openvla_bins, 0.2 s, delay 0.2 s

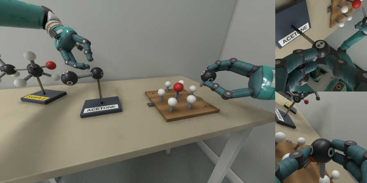R 223 -44 312, -85 -20 49, 37 -89 28, 30, tips 0 -24 145, 12 24 146, -12 24 146. L -171 -101 343, 70 70 -14, 67 -71 -21, 12, tips 0 15 145, 12 -14 147, -12 -14 147. Base. Head 2 24. Camera 1031, 0 -91 -40

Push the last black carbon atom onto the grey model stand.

125 129 128 180 126 77 32 128 128 128 128 128 128 128 128 128 128 128 128 128 128 128 26 128 128 128 128 128 128 128 128 128 128 128 128 128 128
